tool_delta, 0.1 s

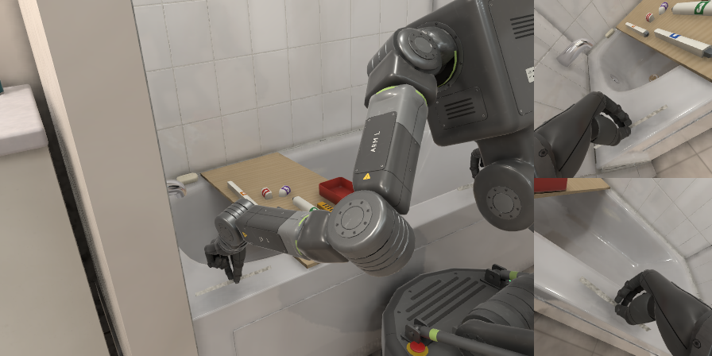R 614 610 1251, 0 100 0, -45 0 89, 0, tips 15 39 124, 24 53 124, 6 51 125, -10 40 63, -22 39 57. L -122 611 841, 0 100 0, 47 0 -88, 0, tips 15 -39 125, 24 -51 125, 6 -52 126, -10 -41 63, -21 -40 57. Base. Camera 660, -3 41 91, 100 8 0

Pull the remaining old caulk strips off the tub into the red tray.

R500500486500500500500t500507498i500497499m500497498r500500500l500500500 L500500488500500500500t501490497i499504499m500505498r500500500l500500500 B500500500
